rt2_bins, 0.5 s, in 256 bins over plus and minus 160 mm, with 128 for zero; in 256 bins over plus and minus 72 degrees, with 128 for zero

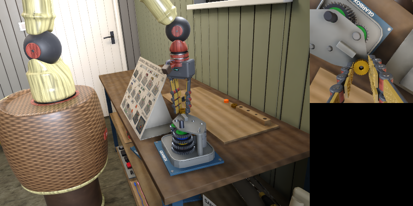R 522 -85 147, 0 1 -100, -80 61 0, 27. Base. Camera 428 -911 494, -1 93 -36, 99 -3 -10

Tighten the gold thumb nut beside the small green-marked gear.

0 128 128 128 128 129 124 173 128 128 128
